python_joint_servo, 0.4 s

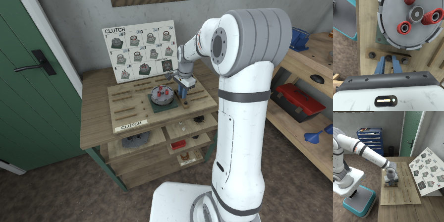R joints -14 25 101 0 55 -117, 570 130 51, 0 1 -100, 76 65 0, 20. Torso joints 401. Camera 1 157 569, 65 6 -76, 10 -100 0
arm.servo_j([-0.246, 0.435, 1.754, 0.008, 0.954, -2.039])
arm.gripper.move(0.020)
torso.move(0.401)

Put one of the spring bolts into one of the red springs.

arm.servo_j([-0.248, 0.440, 1.752, 0.002, 0.954, -2.041])
